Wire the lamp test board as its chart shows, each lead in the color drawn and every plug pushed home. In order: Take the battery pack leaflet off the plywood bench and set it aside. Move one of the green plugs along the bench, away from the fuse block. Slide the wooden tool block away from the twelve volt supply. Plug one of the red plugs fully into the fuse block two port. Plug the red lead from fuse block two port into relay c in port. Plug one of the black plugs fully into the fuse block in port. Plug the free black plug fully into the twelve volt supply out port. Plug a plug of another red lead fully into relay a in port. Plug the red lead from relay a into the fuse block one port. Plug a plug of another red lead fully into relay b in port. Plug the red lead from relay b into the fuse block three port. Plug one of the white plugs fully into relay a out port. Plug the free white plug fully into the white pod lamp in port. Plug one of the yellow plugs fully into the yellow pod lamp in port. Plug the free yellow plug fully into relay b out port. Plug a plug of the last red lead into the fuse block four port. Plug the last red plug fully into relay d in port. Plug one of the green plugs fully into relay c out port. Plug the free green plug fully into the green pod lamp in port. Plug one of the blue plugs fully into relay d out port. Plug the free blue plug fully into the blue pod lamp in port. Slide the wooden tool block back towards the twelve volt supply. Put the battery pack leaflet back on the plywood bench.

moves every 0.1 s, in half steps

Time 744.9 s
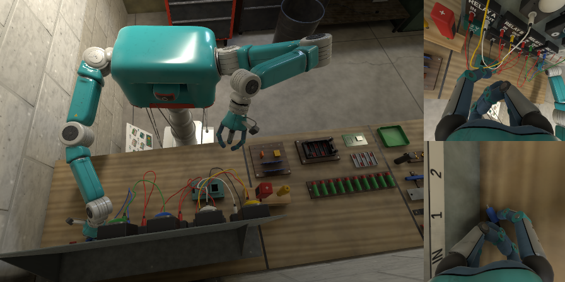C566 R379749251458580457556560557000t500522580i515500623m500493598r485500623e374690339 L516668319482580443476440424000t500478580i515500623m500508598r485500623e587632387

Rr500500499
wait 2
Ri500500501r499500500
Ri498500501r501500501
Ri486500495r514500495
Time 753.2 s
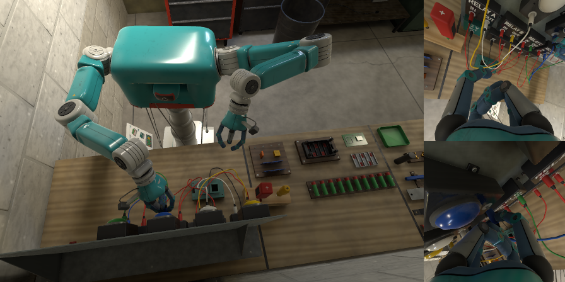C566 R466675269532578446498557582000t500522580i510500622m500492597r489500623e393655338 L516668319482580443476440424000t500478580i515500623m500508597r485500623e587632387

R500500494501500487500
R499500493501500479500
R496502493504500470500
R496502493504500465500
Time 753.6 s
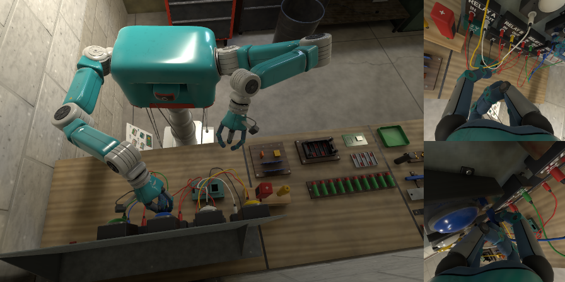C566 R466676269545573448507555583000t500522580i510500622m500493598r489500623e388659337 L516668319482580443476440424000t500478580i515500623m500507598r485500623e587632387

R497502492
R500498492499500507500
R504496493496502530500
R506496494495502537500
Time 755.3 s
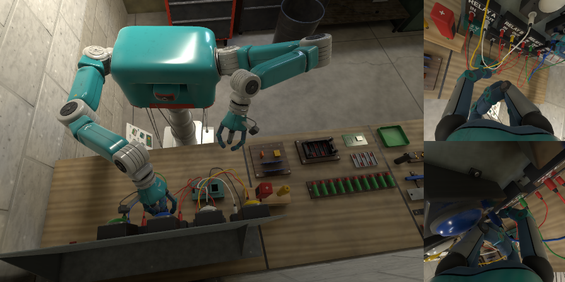C566 R467676267532578446497558582000t500522580i519500622m500492597r481500623e395655338 L516668319482580443476440424000t500478580i515500623m500508597r485500623e587632387

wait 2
Ri499500500
hold
R500498503500502500500
R500498508500506500500
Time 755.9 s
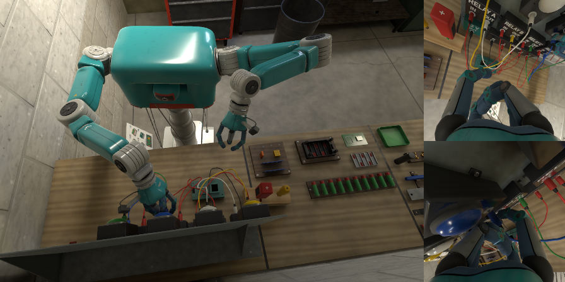C566 R467676267531578446498558582000t500522580i517500623m500493598r483500623e395655338 L516668319482580443476440424000t500478580i515500623m500508598r485500623e587632387

R500498517500510500500
R500498517499512501500
R502500516499510501500
R502498510
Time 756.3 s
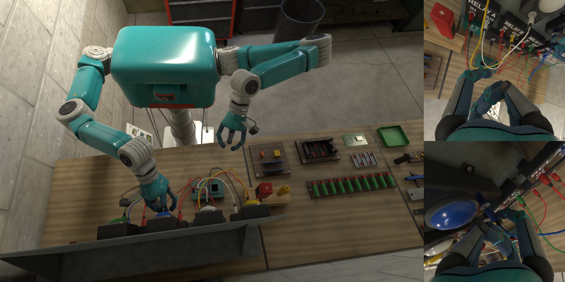C566 R467676270527578443503558581000t500522580i517500623m500492597r483500623e394654338 L516668319482580443476440424000t500478580i515500623m500508597r485500623e587632387

R500498506500502500500
hold
hold
Ri491500500r509500500
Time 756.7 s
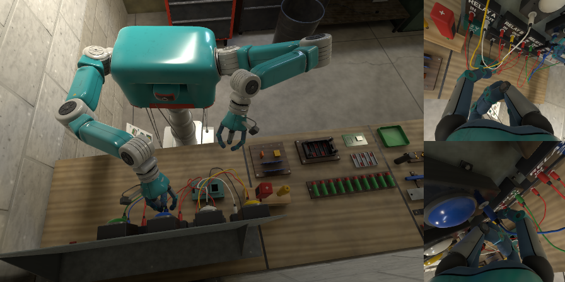C566 R467676270526578443504558581000t500522580i516500623m500493598r483500623e394654338 L516668319482580443476440424000t500478580i515500623m500507598r485500623e587632387

Ri481500490r519500490
Ri481500489r519500489
Ri494500499r518500488
Ri482500488r517500488
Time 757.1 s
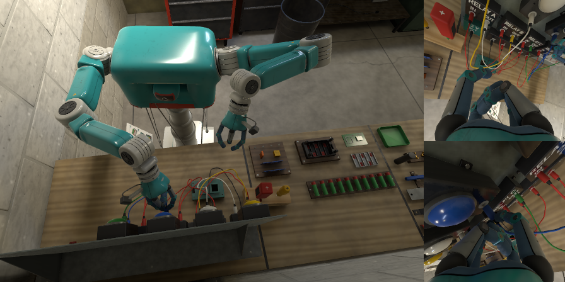C566 R467676271526578443504558581000t500522580i511500622m500492598r493500620e394654338 L516668319482580443476440424000t500478580i515500623m500508597r485500623e587632387

hold
Ri480500485
Ri480500486
hold
Rr514500490
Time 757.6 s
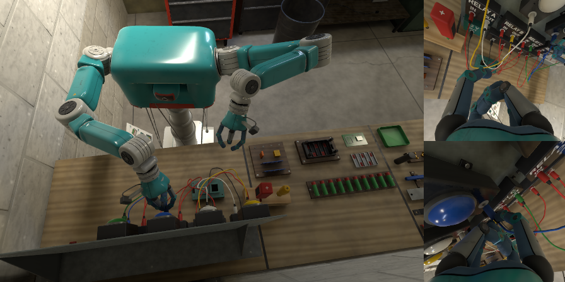C566 R467676271526578443504558581000t500522580i510500622m500493598r493500619e394654338 L516668319482580443476440424000t500478580i515500623m500507598r485500623e587632387

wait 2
R503496494499500499500
R504496490
R501496487500500492500
R498496484500500483500
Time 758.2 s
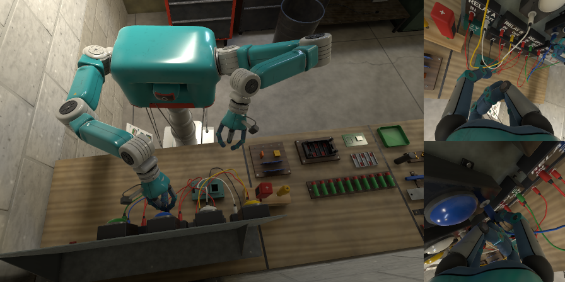C566 R467676271528577443505558582000t500522580i510500621m500492597r492500620e394655338 L516668319482580442476440424000t500478580i515500623m500508597r485500623e587632387

R496498482501500476500
R496502482502500472500
R496504487502500472500i482500488
R499500499503500475500i486500490
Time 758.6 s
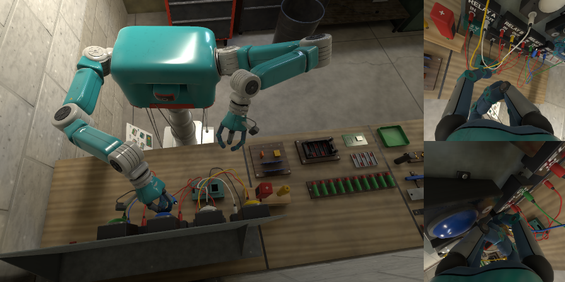C566 R467676268541573444515555582000t500522580i504500618m500493598r496500617e388660337 L516668318482580443476440424000t500478580i515500623m500507598r485500623e587632387

R497494503501500484500
hold
R501498501
hold
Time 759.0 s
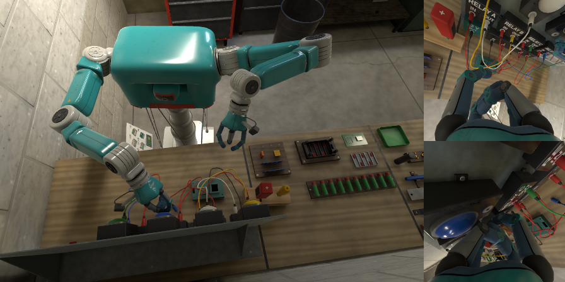C566 R467676268547569445520552583000t500522580i504500618m500492598r496500617e385662337 L516668319482580443476440424000t500478580i515500623m500508598r485500623e587632387

R499496501
hold
R500496500
hold
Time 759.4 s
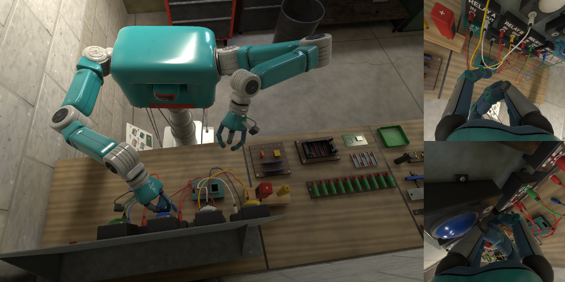C566 R467676268547569445520552583000t500522580i504500618m500492597r496500617e385661337 L516668319482580443476440424000t500478580i515500623m500508598r485500623e587632387

hold
Ri489500493m500491493r509500495
Ri512500505m500491489r487500506
hold
hold
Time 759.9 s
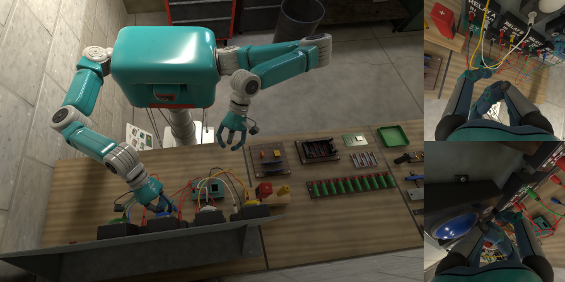C566 R467676267547569445520552583000t500522580i511500621m500493599r489500621e385661337 L516668319482580443476440424000t500478580i515500623m500508598r485500623e587632387

hold
hold
Rm500491489
hold
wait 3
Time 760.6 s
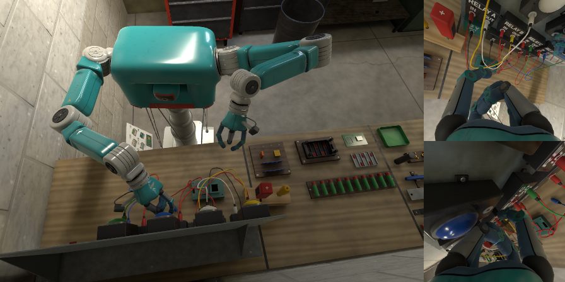C566 R467676267547569445520552583000t500522580i516500623m500493598r484500623e385661337 L516668319482580443476440424000t500478580i515500623m500507598r485500623e587632387

R499500510
R499502518
R499502518
R499500516
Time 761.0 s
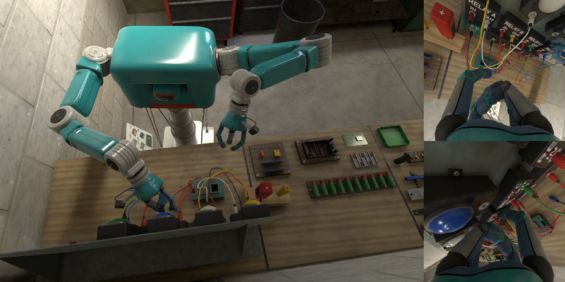C566 R467677270547569445520553583000t500522580i516500623m500492598r484500623e384662337 L516668319482580443476440424000t500478580i515500623m500508598r485500623e587632387

hold
hold
R500498503
hold
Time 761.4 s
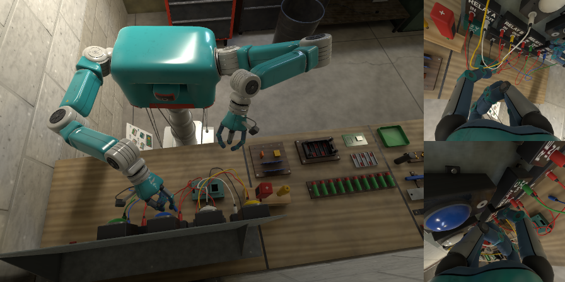C566 R467677271547569445520552583000t500522580i516500623m500492598r484500623e383662337 L516668319482580443476440424000t500478580i515500623m500507598r485500623e587632387

R500496506
R495492523500500506500
R492488543499500513500
R488484558499500518500
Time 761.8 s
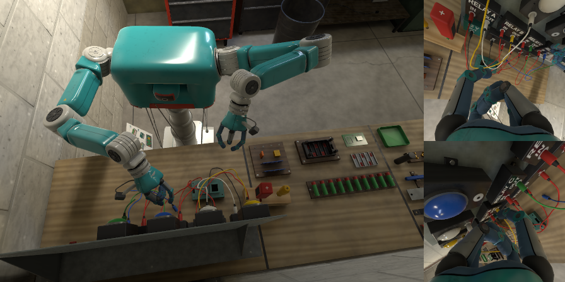C566 R465676277543572445516554583000t500522580i516500623m500493598r484500623e381661337 L516668319482580443476440424000t500478580i515500623m500507598r485500623e587632387

R487482568499500521500
R478482577497500523500
R470482582499500524500
R453484583502500524500
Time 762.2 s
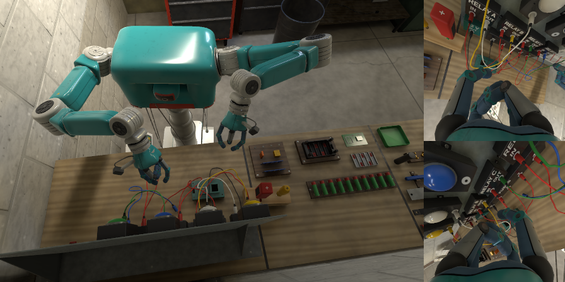C566 R461673291532576444508557582000t500522580i516500623m500492598r484500623e377654339 L516668319482580443476440424000t500478580i515500623m500508597r485500623e587632387

R442486577503500523500
R433490572504500518500
R427492566504498516500
R423498559506498514500
